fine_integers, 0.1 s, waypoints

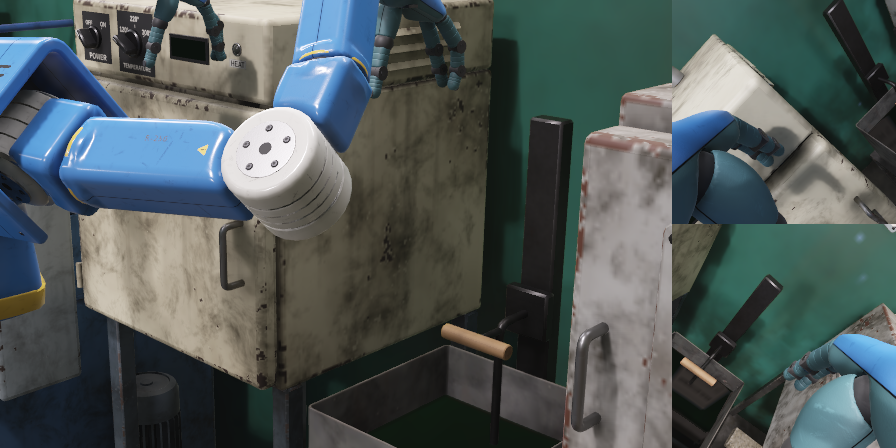R 484 -390 1433, 0 0 -100, 100 0 0, 96, tips 15 -12 123, 21 105 124, 4 106 125. L 441 38 1422, 0 0 -100, -100 0 0, 96, tips 15 12 123, 21 -106 124, 4 -106 125. Camera -372 -1272 1632, 62 73 -29, 77 -64 0
48368,-38955,143299,-22206,-22200,-9,9600,1501,-1179,12314,2122,10528,12437,402,10617,12532,44084,3809,142238,22225,-22203,-12,9600,1511,1193,12311,2122,-10562,12426,411,-10615,12531

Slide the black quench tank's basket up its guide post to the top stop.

51416,-37991,138568,-22207,-22203,-2,6502,1518,876,12427,2112,8348,12548,407,8541,12538,44088,3808,142239,22223,-22196,-6,9600,1511,1193,12311,2122,-10562,12426,411,-10615,12531
